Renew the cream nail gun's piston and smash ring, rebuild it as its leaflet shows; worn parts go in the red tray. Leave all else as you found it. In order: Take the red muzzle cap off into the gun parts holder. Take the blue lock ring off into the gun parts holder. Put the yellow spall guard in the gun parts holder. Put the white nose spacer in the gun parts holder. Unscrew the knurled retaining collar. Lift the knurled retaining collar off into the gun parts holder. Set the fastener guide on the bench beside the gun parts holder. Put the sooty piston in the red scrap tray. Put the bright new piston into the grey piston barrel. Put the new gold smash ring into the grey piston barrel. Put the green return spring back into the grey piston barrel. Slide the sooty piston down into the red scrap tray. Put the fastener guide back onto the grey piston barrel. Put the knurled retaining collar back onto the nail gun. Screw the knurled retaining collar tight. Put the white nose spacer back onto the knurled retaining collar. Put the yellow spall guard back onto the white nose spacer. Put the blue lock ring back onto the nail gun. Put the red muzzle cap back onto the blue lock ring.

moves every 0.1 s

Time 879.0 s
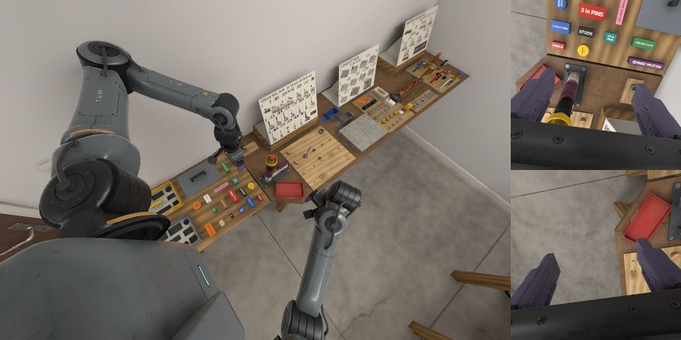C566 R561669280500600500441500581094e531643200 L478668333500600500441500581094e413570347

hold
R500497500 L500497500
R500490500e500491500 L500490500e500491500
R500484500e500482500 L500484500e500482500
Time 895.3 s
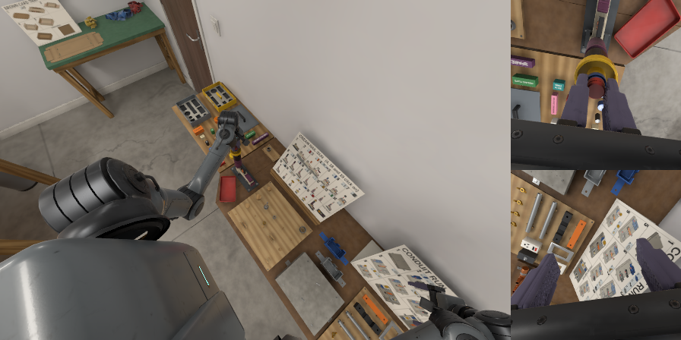C566 R630668205500600500521500598094e551642173 L475691364500600500420500440021e441649282

hold
L500493500
L500486499
L502482495500502500500
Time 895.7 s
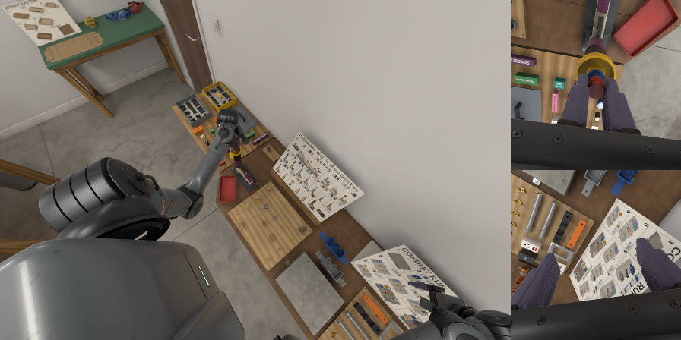C566 R630668205500600500521500598094e551642173 L475688364500600500420500440021e441649283

L504486486500504500500
L507496474500505500500
L510507465499505500500
L511519461499505500500
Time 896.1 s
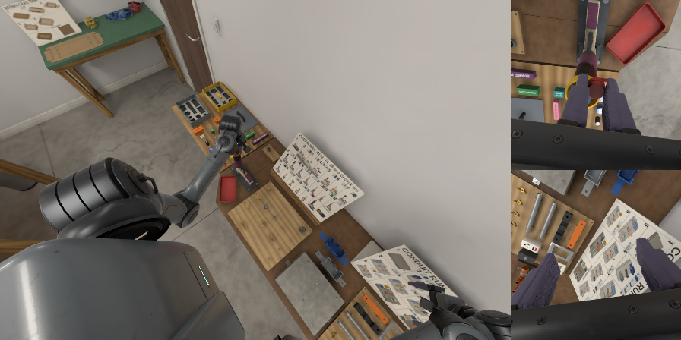C566 R630668205500600500521500598094e551642173 L479687352500600500416500446021e437650276

L512526460500505500500
L511531460500505500500
L511532462500505500500
L511533462500505500500
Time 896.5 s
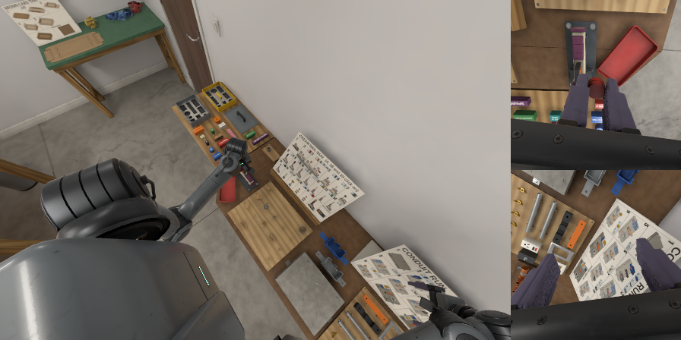C566 R630668205500600500521500598094e551642173 L483699336500600500412500452021e432651263

L511533462500505500500
L511533462500505499500
L511532462500505499500
L510532462500505500500
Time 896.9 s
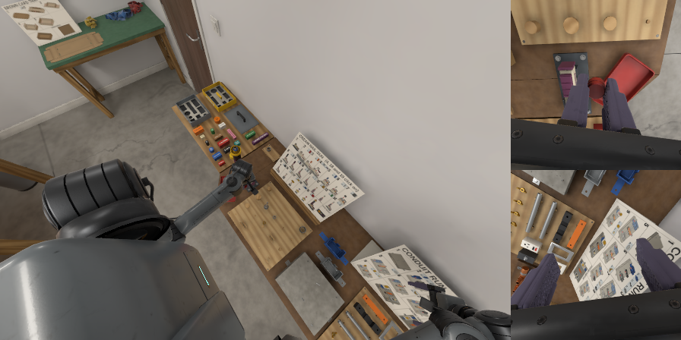C566 R630668205500600500521500598094e551642173 L488714319500600500409500459021e428649253

L510532463500505500500
L511533463500506500500
L512533462500506499500
L511533462500505499500
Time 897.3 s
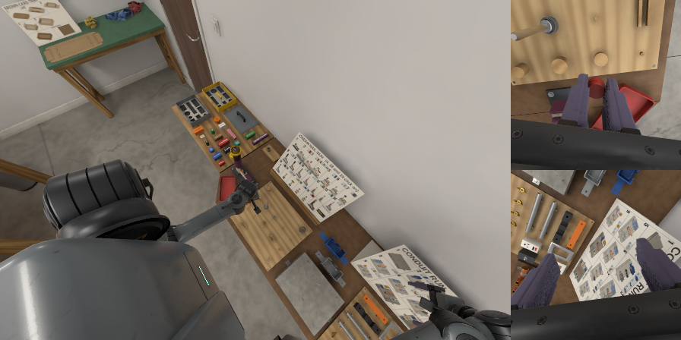C566 R630668205500600500521500598094e551642173 L493730301500600500405500468021e427648248

L510532462500505500500e500499494
L510533463500505500500e502500497
L509534465500505500500
L509534471499505499500
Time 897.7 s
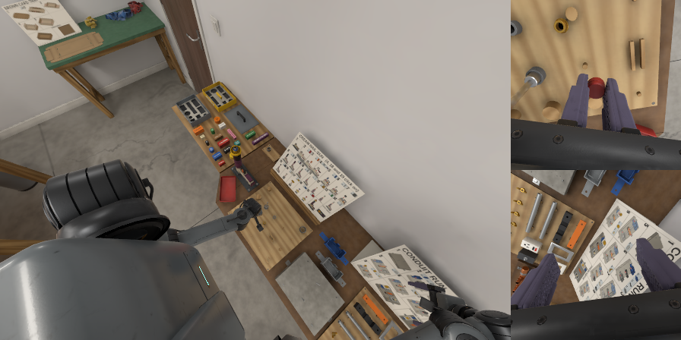C566 R630668205500600500521500598094e551642173 L497743286499600500403499474021e428648246

L507533480500505499500
L503527490
L501521497500501500500
L500514500
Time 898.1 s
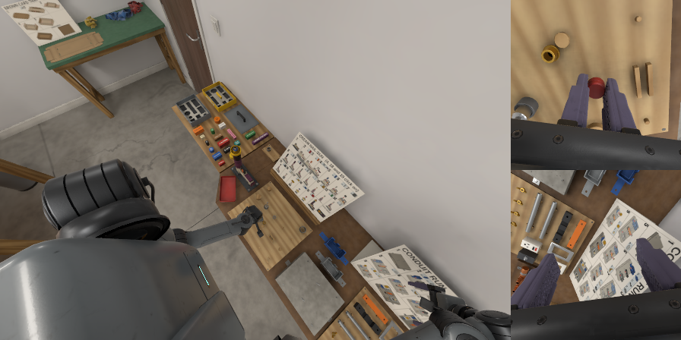C566 R630668205500600500521500598094e551642173 L499757281500600500402500479021e434649246

L500509500
hold
hold
L500500500
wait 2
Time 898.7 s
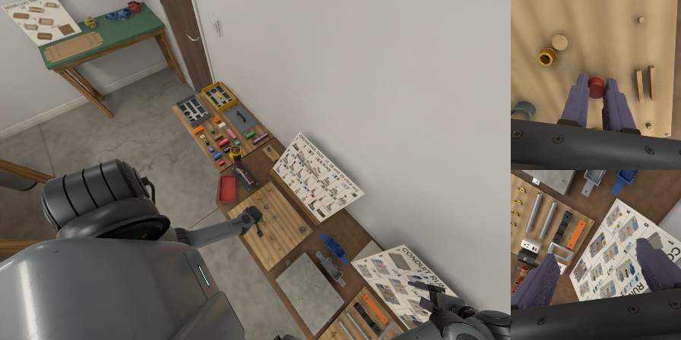C566 R630668205500600500521500598094e551642173 L499758281500600500402500479021e436649247

L500504500
L500507500
L500507500
L500505501500500500513
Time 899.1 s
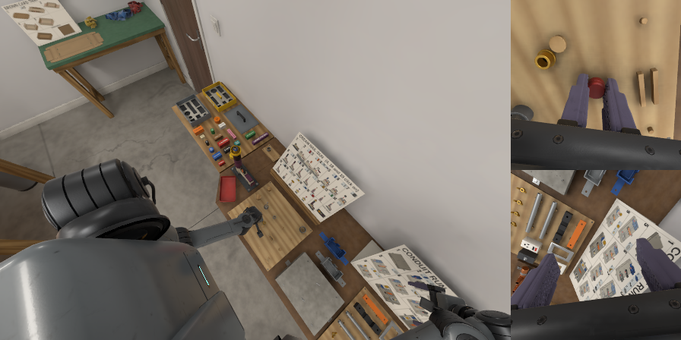C566 R630668205500600500521500598094e551642173 L499760281500600500402500479021e437649248

hold
L500501500
hold
hold
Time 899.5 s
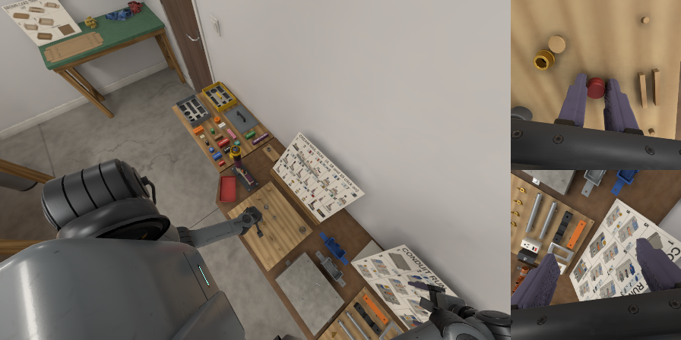C566 R630668205500600500521500598094e551642173 L499761281500600500402500479032e438649248

hold
hold
hold
L500494500
L500488500
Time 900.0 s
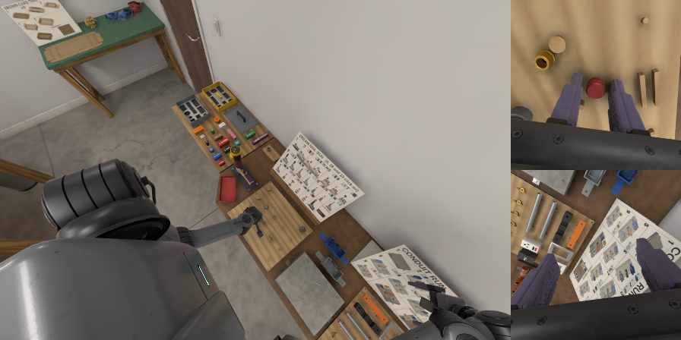C566 R630668205500600500521500598094e551642173 L499760281500600500402500479034e437649247

L499481500
L500476501500499500508
L498471508500498500500
L496467517500496500500
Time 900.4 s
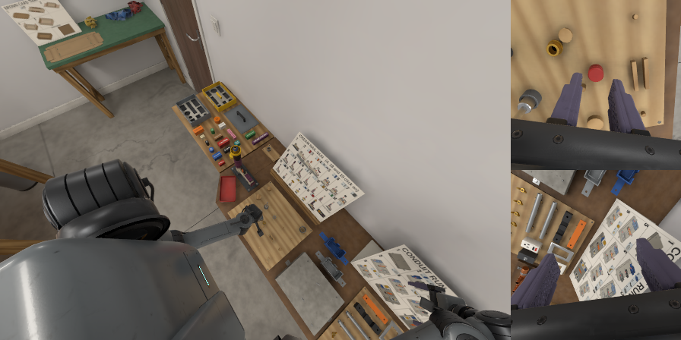C566 R630668205500600500521500598094e551642173 L499752281500600500403500478034e432648245

L492465527500495500500
L490465533500495500500
L490466537500495500500
L490467538500495501500
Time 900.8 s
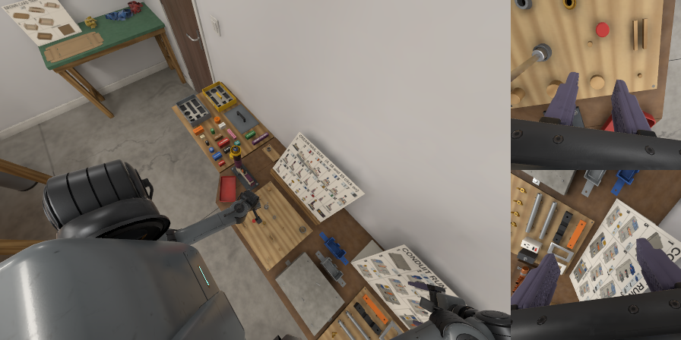C566 R630668205500600500521500598094e551642173 L495734295501600500405501470042e427648246

L489467539500494501500
L489467539500494500500
L489467538500495500500
L490467538500495500500
